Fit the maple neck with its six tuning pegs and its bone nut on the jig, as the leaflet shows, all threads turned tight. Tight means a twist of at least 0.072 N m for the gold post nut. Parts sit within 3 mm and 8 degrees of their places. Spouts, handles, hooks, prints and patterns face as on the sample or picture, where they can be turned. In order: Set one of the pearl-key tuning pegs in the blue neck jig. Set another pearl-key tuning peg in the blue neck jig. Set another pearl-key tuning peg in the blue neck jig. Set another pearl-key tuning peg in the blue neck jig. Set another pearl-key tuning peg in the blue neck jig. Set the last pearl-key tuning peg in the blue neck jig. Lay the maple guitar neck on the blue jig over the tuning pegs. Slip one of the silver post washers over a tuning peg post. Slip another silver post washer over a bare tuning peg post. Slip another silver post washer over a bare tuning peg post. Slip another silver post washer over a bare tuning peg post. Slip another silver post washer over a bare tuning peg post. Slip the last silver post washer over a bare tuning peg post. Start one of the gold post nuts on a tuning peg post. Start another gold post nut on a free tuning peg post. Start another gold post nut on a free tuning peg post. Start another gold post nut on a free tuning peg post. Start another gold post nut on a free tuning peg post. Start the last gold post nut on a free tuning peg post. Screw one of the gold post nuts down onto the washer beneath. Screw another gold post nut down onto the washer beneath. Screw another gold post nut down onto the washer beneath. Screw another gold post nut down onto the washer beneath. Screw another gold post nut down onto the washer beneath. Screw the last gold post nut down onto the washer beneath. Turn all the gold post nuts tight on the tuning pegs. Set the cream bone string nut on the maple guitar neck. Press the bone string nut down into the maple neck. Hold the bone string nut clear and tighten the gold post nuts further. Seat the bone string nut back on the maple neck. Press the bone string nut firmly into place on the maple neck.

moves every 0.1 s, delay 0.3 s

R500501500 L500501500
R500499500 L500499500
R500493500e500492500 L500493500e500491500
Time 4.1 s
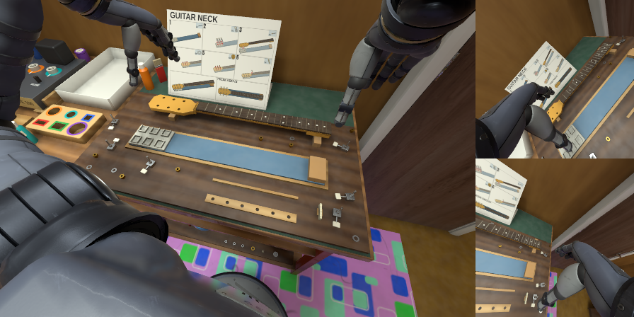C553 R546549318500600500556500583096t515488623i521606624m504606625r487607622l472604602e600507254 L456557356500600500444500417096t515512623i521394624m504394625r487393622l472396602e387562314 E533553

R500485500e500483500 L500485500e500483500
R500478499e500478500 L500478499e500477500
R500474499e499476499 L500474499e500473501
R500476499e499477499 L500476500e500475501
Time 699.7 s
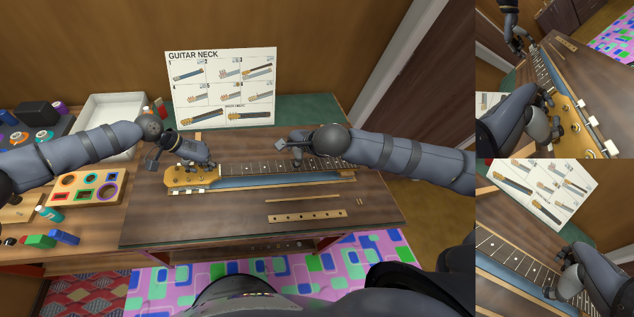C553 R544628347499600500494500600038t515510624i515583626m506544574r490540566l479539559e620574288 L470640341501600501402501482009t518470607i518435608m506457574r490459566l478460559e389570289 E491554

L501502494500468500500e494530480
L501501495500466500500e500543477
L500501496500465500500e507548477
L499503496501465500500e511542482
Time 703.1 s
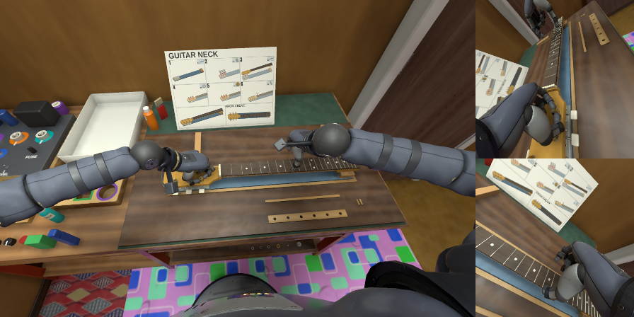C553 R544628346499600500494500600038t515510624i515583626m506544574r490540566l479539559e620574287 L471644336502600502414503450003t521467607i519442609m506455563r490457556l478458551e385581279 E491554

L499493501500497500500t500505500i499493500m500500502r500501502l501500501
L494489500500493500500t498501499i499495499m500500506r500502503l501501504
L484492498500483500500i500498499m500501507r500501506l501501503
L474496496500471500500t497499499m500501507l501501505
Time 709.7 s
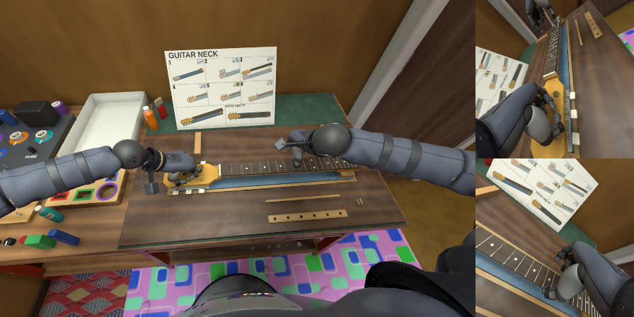C553 R544628346499600500494500600038t515510624i515583626m506544574r490540566l479539559e620574287 L460644336502600501410502456003t521467607i518442609m507457564r490459557l479458551e380573277 E491554

R495501499t500501500i500499500 L502502497500498500500t499480488i505520485m500499500r500499500
R488502498t500505500i501496500m500500499r500500499 L501502497500495500500t499491496i502509495
R477503497t500501500i501500500m500500501r499500500 L501501498500494500500t500501500i500499500m500501500r500501500
R467503497i500500499m500500501r500500501 L501501499500494500500t501502500i500498500m500501500r500501500
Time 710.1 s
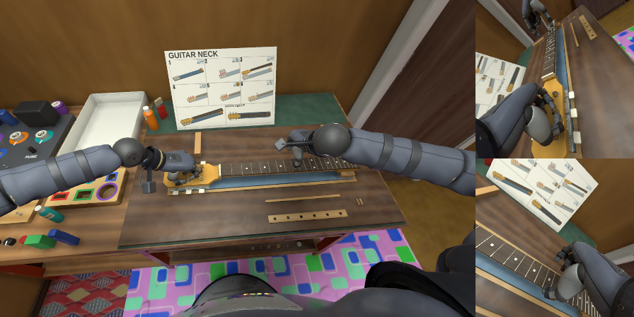C553 R543628346499600500494500600038t515510624i515583626m506544574r490540566l479539559e619575288 L460644336502600502410502457003t521467607i518442609m507455563r490458556l478458551e380573277 E491554

R456504496i500501500r500500501 L500501499500496500500t501503500i499496500
R448505496e457522529 L500500500500498500500t500504500i499495500
R443506495e451520529 L500495500t498502500i499495500m500501504r500500503l501502502
R442506495e448519526 L499489500i500497499m500501507r500501503l500501503
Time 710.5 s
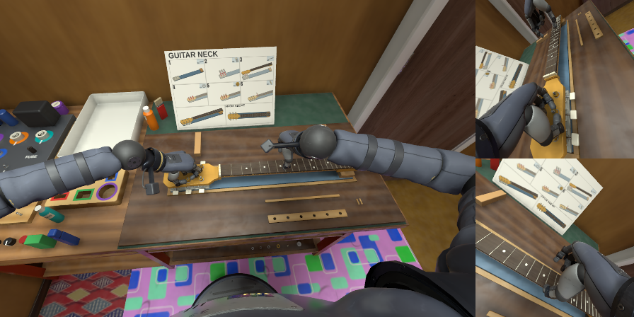C553 R532629346499600500494500600036t515512624i515582625m506544575r490540566l479539559e609582296 L460644336502600502413502451005t521468607i518441609m507456563r490459556l478458551e379574276 E491554

R443505495e447518521 L494480498500498500500t498499499i500499499m500501507r500501507l501502506
R446505495e447514517 L488473495500496500500t498503499i500497499m500500506l500501504
R452504495e453511512 L477467490500493500500t498511500i499489499m500499505
R461503496e462507508 L466465485499490500500t496515505i497483505r500500502l500500502
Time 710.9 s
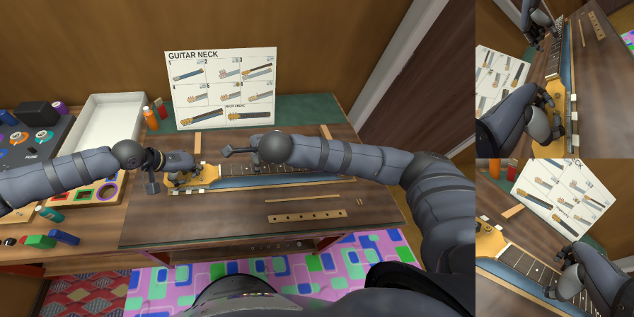C553 R505631344500600500494500600036t515512624i515582626m506544575r490540566l479539559e587591307 L459639335502600501414502449010t519471607i518435608m507457569r490460560l478460554e377571275 E491554

R473503497e474504505 L456471481499486501500t497513506r500500502l501501502
R484502498 L450480479499484501500t498508504i499493504r500500502l500500502
R493501499 L447490478499483501500t499504502l500500501
L447496478499483501500l500500501
